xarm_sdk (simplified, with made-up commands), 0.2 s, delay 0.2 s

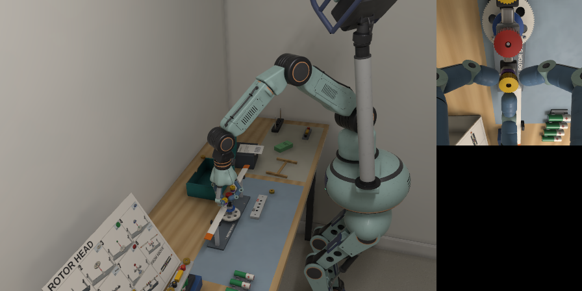R 379 418 125, -1 0 -100, -85 53 0, 25, tips 0 -20 133, 18 10 133, -18 10 133. Base. Camera -67 1576 1040, 32 -81 -48, -94 -34 -6
arm.set_servo_cartesian([379.0, 418.2, 124.7, 179.7, -0.1, -122.2])
arm.set_gripper_position(149)
arm.move_thumb(0.0, -20.5, 132.7)
arm.move_index(17.8, 10.0, 132.6)
arm.move_middle(-17.8, 10.1, 132.6)
base.move(0.0, 0.0, 0.0)

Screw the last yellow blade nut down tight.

arm.set_servo_cartesian([378.5, 418.9, 122.1, 180.1, 0.1, -66.2])
arm.set_gripper_position(95)
arm.move_thumb(0.0, -15.5, 132.7)
arm.move_index(13.8, 8.0, 132.6)
arm.move_middle(-13.8, 8.1, 132.6)
base.move(0.0, -0.1, 0.0)
